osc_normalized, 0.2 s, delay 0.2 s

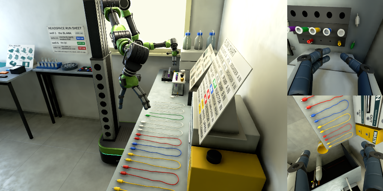R 341 -878 323, 17 -27 -95, 91 -33 26, 126, tips 0 -75 146, 12 74 147, -12 74 147. L 553 325 126, 7 -8 -99, 10 99 -7, 25, tips 0 22 145, 12 -20 146, -12 -20 147. Base. Camera 499 -1583 757, -13 87 -47, 99 13 -3

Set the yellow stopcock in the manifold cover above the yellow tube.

[0.001, -0.002, -0.002, 0.000, 0.000, 0.000, -1.00, 0.000, 0.000, 0.000, 0.000, 0.000, 0.000, 0.000, 0.000, 0.000, 0.003, 0.004, -0.054, -0.004, 0.008, -0.010, 0.60, 0.000, 0.000, 0.000, 0.000, 0.000, 0.000, 0.000, 0.000, 0.000, 0.000, 0.000, 0.000]
